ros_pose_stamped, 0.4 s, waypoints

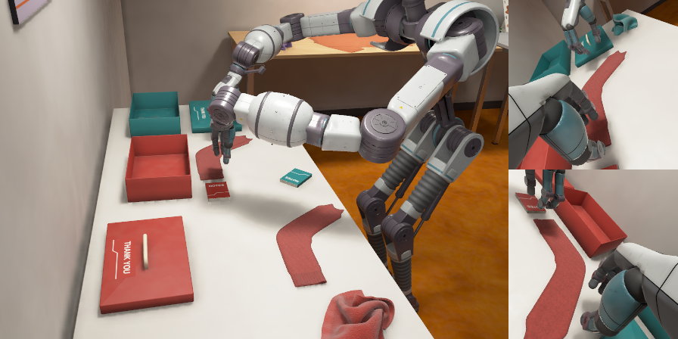R 705 -268 104, 0 -1 -100, 93 36 0, 45, tips 21 26 153, 30 90 154, 5 91 155. L 798 37 94, 0 -2 -100, 1 100 -2, 41, tips 21 -28 154, 30 -88 155, 6 -89 155. Base. Camera 1166 1404 789, -29 -83 -47, -95 32 2
right_pose: {position: {x: 0.7051, y: -0.2681, z: 0.1036}, orientation: {x: 0.567, y: 0.824, z: -0.002, w: 0.001}}
right_gripper: {position: 0.0445}
right_thumb: {thumb_x: 0.0211, thumb_y: 0.0255, thumb_z: 0.1531}
right_index: {index_x: 0.0303, index_y: 0.0904, index_z: 0.1544}
right_middle: {middle_x: 0.0054, middle_y: 0.0906, middle_z: 0.1547}
left_pose: {position: {x: 0.7979, y: 0.0374, z: 0.0944}, orientation: {x: -0.003, y: -1.000, z: 0.009, w: 0.000}}
left_gripper: {position: 0.0407}
left_thumb: {thumb_x: 0.0211, thumb_y: -0.0276, thumb_z: 0.1536}
left_index: {index_x: 0.0300, index_y: -0.0883, index_z: 0.1548}
left_middle: {middle_x: 0.0060, middle_y: -0.0890, middle_z: 0.1546}
base: {forward: 0.0000, left: 0.0000, turn_left: 0.000}

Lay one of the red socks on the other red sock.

right_pose: {position: {x: 0.6588, y: -0.2391, z: 0.0538}, orientation: {x: 0.534, y: 0.845, z: 0.004, w: 0.002}}
right_gripper: {position: 0.0438}
right_thumb: {thumb_x: 0.0213, thumb_y: 0.0260, thumb_z: 0.1532}
right_index: {index_x: 0.0302, index_y: 0.0905, index_z: 0.1544}
right_middle: {middle_x: 0.0055, middle_y: 0.0898, middle_z: 0.1547}
left_pose: {position: {x: 0.8343, y: -0.0062, z: 0.0607}, orientation: {x: -0.063, y: -0.998, z: 0.010, w: -0.004}}
left_thumb: {thumb_x: 0.0213, thumb_y: -0.0278, thumb_z: 0.1536}
left_index: {index_x: 0.0299, index_y: -0.0875, index_z: 0.1547}
left_middle: {middle_x: 0.0060, middle_y: -0.0891, middle_z: 0.1546}
